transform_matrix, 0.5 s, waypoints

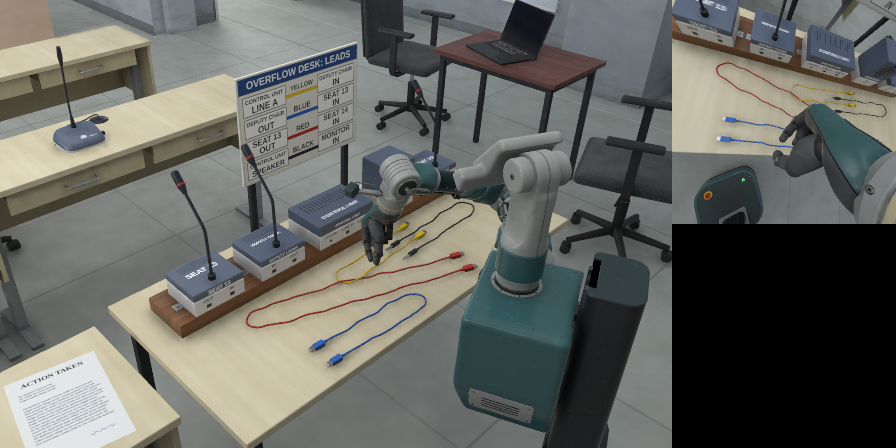R 392 -264 237, -16 35 -92, 65 -66 -37, 6, tips 16 31 123, 16 61 123, 7 43 73, -10 40 65, -21 39 59. Base. Camera -28 891 1128, 34 -77 -55, -91 -41 0
matrix: 0.739 0.655 -0.159 0.392 0.662 -0.661 0.354 -0.264 0.126 -0.367 -0.922 0.237; gripper: 0.006; thumb: 0.016 0.031 0.123; index: 0.016 0.061 0.123; middle: 0.007 0.043 0.073; ring: -0.010 0.040 0.065; little: -0.021 0.039 0.059
base: 0.000 0.000 0.000

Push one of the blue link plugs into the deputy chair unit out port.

matrix: 0.982 0.189 -0.025 0.397 0.174 -0.833 0.525 -0.251 0.078 -0.520 -0.851 0.179; gripper: 0.017; thumb: 0.016 0.024 0.125; index: 0.015 0.069 0.125; middle: 0.007 0.043 0.074; ring: -0.011 0.040 0.066; little: -0.021 0.039 0.060
